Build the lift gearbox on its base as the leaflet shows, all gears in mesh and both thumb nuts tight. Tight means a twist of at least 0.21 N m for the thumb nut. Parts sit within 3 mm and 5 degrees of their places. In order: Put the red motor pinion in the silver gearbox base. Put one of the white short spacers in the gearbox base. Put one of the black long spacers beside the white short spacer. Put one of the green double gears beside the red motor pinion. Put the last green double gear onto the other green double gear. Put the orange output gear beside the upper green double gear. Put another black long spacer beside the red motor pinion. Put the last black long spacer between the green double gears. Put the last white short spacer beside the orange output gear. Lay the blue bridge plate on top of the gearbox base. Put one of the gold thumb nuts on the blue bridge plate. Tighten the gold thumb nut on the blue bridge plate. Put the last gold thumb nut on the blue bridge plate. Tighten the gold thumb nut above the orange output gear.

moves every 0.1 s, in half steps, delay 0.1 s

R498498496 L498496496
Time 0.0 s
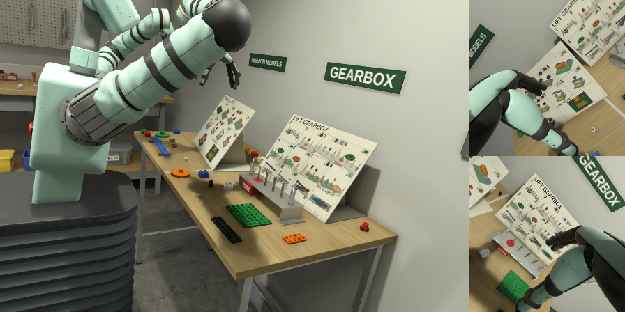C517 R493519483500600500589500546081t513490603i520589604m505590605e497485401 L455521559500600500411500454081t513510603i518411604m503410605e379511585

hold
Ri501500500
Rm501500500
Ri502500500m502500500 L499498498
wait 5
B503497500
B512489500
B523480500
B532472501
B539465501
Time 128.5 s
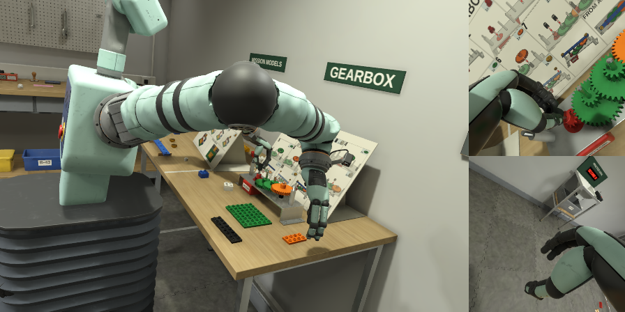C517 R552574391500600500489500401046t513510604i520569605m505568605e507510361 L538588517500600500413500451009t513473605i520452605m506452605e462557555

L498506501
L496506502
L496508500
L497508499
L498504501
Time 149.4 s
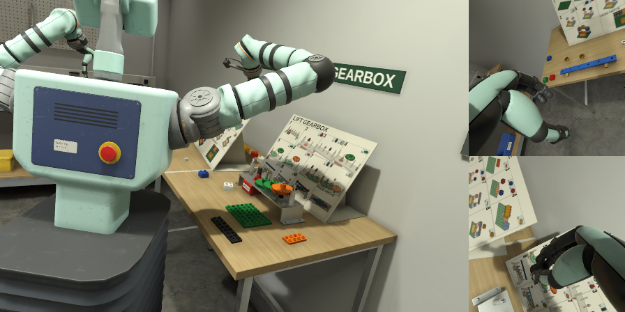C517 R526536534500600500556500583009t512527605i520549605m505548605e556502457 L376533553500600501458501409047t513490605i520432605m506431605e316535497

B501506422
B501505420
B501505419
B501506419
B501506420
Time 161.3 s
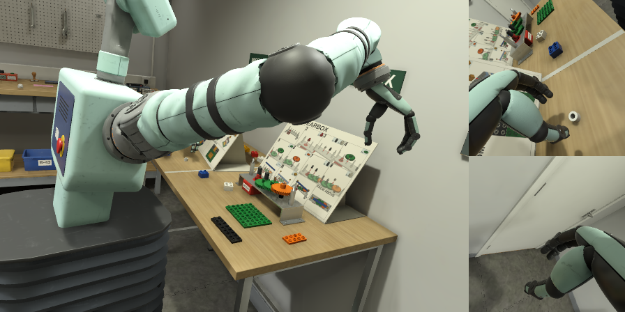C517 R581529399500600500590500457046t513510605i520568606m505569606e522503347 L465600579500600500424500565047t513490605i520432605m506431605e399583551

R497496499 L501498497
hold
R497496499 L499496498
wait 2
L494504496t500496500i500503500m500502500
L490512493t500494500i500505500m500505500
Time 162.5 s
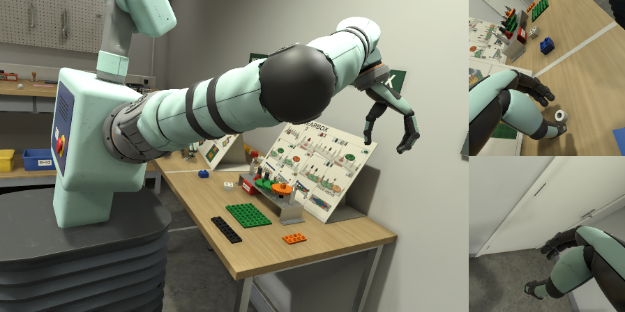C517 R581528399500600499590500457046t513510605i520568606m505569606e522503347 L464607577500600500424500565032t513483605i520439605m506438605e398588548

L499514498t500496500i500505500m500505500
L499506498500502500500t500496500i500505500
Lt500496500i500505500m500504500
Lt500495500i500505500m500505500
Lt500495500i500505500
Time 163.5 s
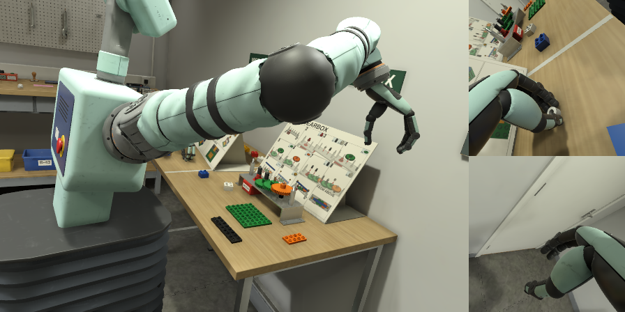C517 R581528399500600499590500457046t513510605i520568606m505569606e522503347 L464610577500600500424500565010t513474605i520452606m506450606e399589547

L497496499500498500500t501488496i499504498m499504498
L497490499t501485494i498506497m499506496
L499482498t501487495
L499470498t500487496i498508498m500509497
L497460499m500508497
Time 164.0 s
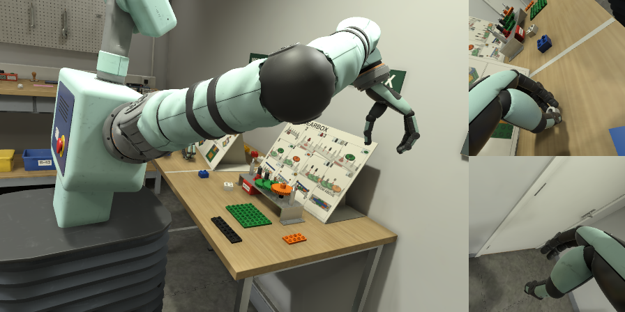C517 R581529399500600499590500457046t513510605i520568606m505569606e522503347 L464608577500600500424500565008t514471604i520452605m505449605e399589547

L497452499
L499450498
L499458498e502478514
L497470499e504486509
L497482499
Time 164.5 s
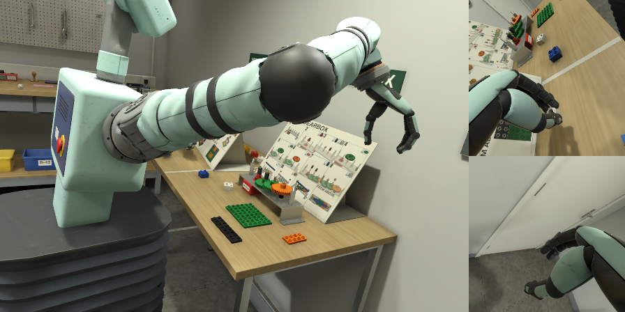C517 R581528399500600499590500457046t513510605i520568606m505569606e522503347 L463597577500600500424500565008t513472605i519454606m505450605e397582552

hold
hold
hold
L507478492500498500500
L518458481500494500500
L534456464500486500500
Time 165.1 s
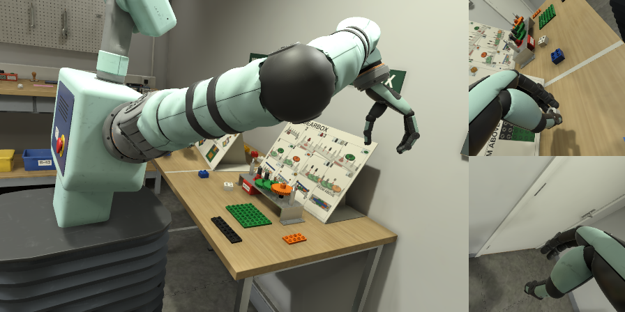C517 R581528399500600499590500457046t513510605i520568606m505569606e522503347 L464594576500600500423500564008t513472605i519453606m505450605e397580553

L553462447500478500500e529506500
L566472434500472500500e540516492
L575480428499470498500e546518490
L575482425499470498500e551516487
L575484425499470498500e556512487
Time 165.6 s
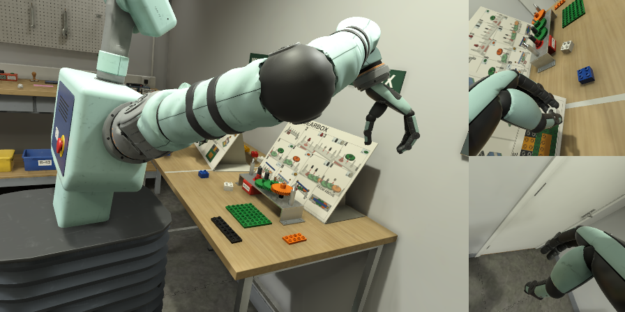C517 R581528399500600499590500457046t513510605i520568606m505569606e522503347 L480585562499600500411499546008t513472605i520453606m505450605e404581553

L575482423499470498500e560506487
L575484423499468498500e567504487
L577484424499468498500e572498484
L577484424499470498500e577494480
L575482425499470498500e581490475
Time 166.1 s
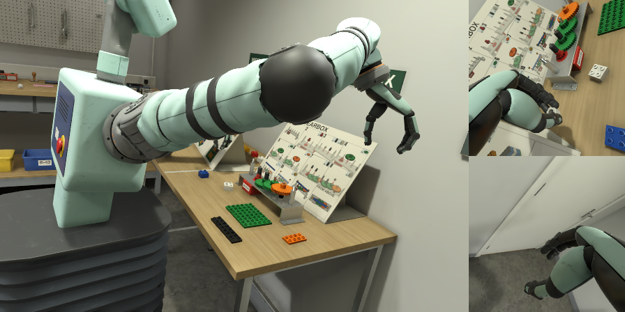C517 R581529399500600499590500457046t513510605i520568606m505569606e522503347 L501582541499600500402499518008t513472605i520453606m505450605e422582550

L575484425501468497500e584486472
L575484425501468497500e585480465
L575482425499470498500e586476458
L575484425499470498500e587474451
L574486426501468497500e584472443
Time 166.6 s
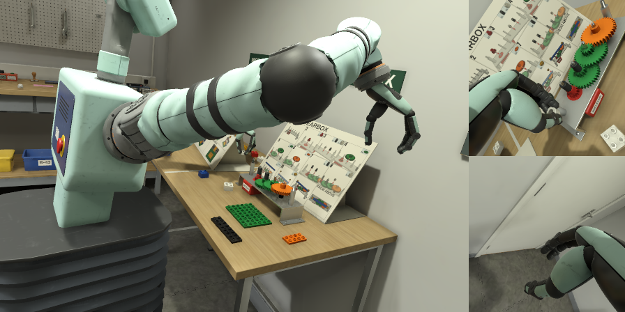C517 R581529399500600499590500457046t513510605i520568606m505569606e521503347 L523577520499600499401499488008t513472605i520453606m505450605e445576542

L575484425502468499500e582466435
L574486426502470499500e576460431
L564500433501474497500e559456446
L552512445501478497500e541452465
L531522468499486498500e524464485
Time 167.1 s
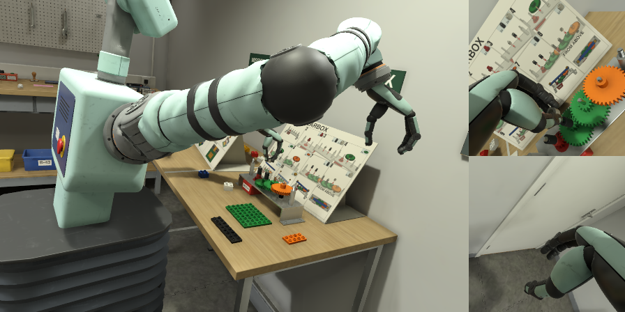C517 R581529399500600500590500457046t513510605i520568606m505569606e522503347 L544576500499600500408499460008t513472605i520453606m505450605e466566525

L514526487499492498500e508482498
L504516498e501492502
hold
hold
hold
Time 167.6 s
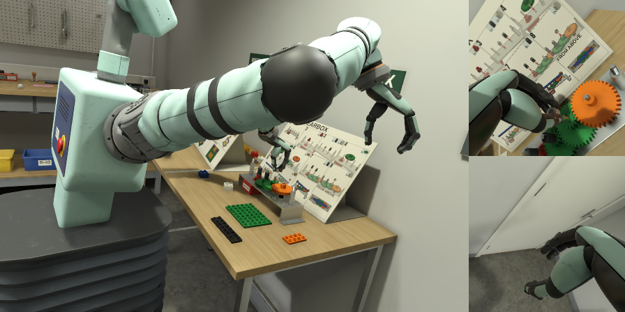C517 R581529399500600500590500457046t513510605i520568606m505569606e521503347 L549581495500600500411500454008t513472605i520453606m505450605e469560524

hold
hold
L495496503t500486495i499507497m500506498
hold
hold
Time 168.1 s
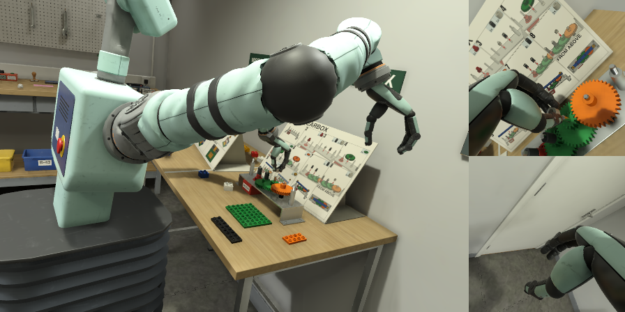C517 R581529399500600500590500457046t513510605i520568606m505569606e521503347 L549580495500600500411500454008t513472605i520453606m505450605e469560524

hold
L497500499
L497502499m500508497
L497504499
L496506500
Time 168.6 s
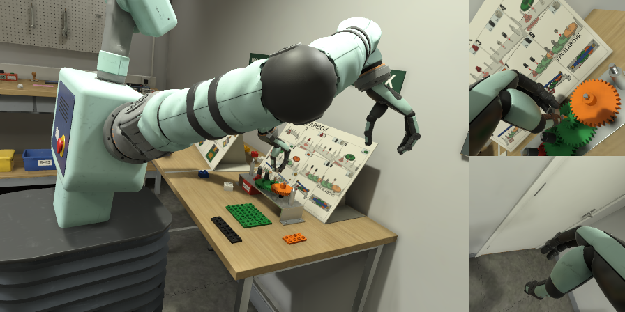C517 R581529399500600500590500457046t513510605i520568606m505569606e521503347 L549581495500600500411500454008t511472604i520454605m505449606e469561524

L496508500
L496508500
L497508499t503486496i499505498m499509496
L498506501
L496506502
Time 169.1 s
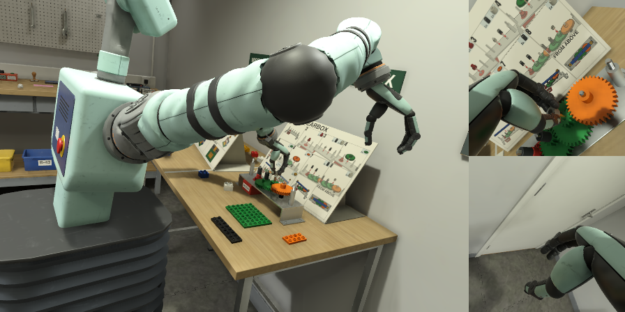C517 R581529399500600500590500457046t513510605i520568606m505569606e521503347 L549584495500600500411500454008t511471604i520454605m506449606e468562524

L496508500
L496508500
L498508501
L498508501
L496508500t503486496
